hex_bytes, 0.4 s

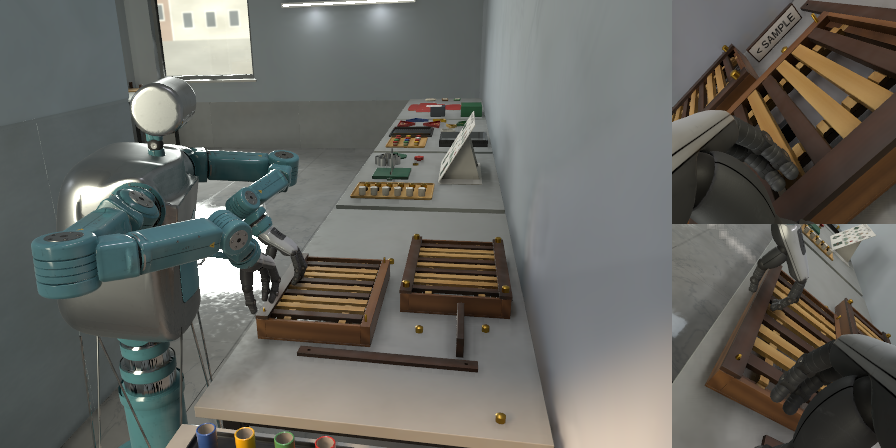R -179 547 1099, 0 100 0, 44 0 90, 39, tips 15 20 124, 24 74 125, 6 74 125. L -155 618 1373, 0 100 1, -98 -1 20, 38, tips 15 -20 125, 24 -73 126, 6 -74 126. Base. Camera 686, -1 33 95, 100 4 0

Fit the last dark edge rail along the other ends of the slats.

6A988A89C8007FE78E9628008008008008008008008008007D77EC72980080080097F800800800800800800800800800800800800
